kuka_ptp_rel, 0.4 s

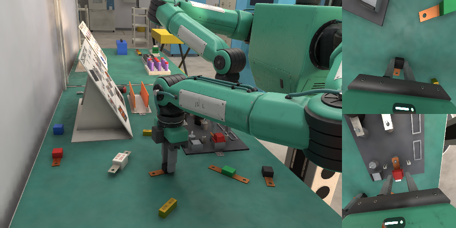R joints 100 0 -106 115 -88 72 24, 346 101 868, 0 -1 -100, -100 0 0, 38. L joints 77 46 -89 111 78 -85 77, 532 201 821, 0 0 -100, -21 98 0, 25. Torso joints 571. Base. Camera 693 830 1229, -23 -90 -38, -97 23 4

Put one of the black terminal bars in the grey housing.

R: PTP_REL {A1 3.60, A2 5.37, A3 2.55, A4 13.22, A5 1.35, A6 0.46, A7 7.41}
L: PTP_REL {A1 -0.02, A2 0.02, A3 0.00, A4 -0.05, A5 0.01, A6 0.04, A7 -0.07}
L: GRIP(0.0)
